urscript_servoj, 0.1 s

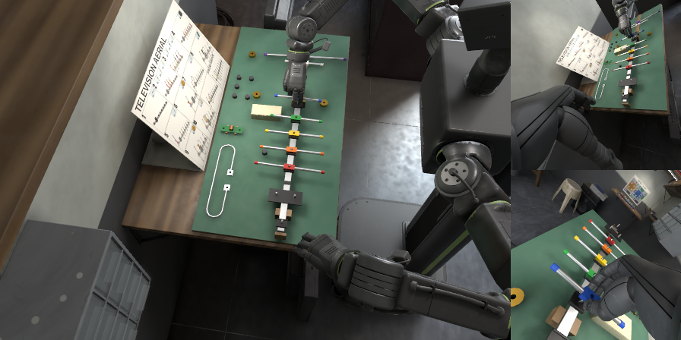R joints 108 55 -121 109 127 -46 -57, 447 -156 87, 0 0 -100, 0 100 0, 10, tips 13 27 104, 19 51 105, 5 50 105, -9 36 47, -18 35 43. L joints 47 116 -31 109 137 -74 -42, 344 418 302, 0 0 -100, -70 72 0, 81, tips 13 10 103, 18 -89 104, 3 -90 105, -11 -90 102, -24 -88 86. Torso joints 720. Base. Camera 420 700 1122, 10 -49 -87, -99 -16 -2
servoj([1.8865, 0.9666, -2.1200, 1.9105, 2.2093, -0.8012, -0.9926]) # right
rq_move(222) # right
set_thumb([0.013, 0.027, 0.104]) # right
set_index([0.019, 0.051, 0.105]) # right
set_middle([0.005, 0.050, 0.105]) # right
set_ring([-0.009, 0.036, 0.047]) # right
set_little([-0.018, 0.035, 0.043]) # right
servoj([0.8167, 2.0192, -0.5328, 1.9000, 2.3955, -1.2845, -0.7347]) # left
rq_move(0) # left
set_thumb([0.013, 0.010, 0.103]) # left
set_index([0.018, -0.089, 0.104]) # left
set_middle([0.003, -0.090, 0.105]) # left
set_ring([-0.011, -0.090, 0.102]) # left
set_little([-0.024, -0.088, 0.086]) # left
set_torso([0.720])
set_base([0.000, 0.000, 0.0000])

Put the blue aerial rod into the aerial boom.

servoj([1.8797, 0.9659, -2.1225, 1.9142, 2.2027, -0.7921, -0.9913]) # right
rq_move(255) # right
set_thumb([0.015, 0.045, 0.097]) # right
set_index([0.018, 0.040, 0.101]) # right
set_middle([0.004, 0.041, 0.101]) # right
set_little([-0.018, 0.034, 0.043]) # right
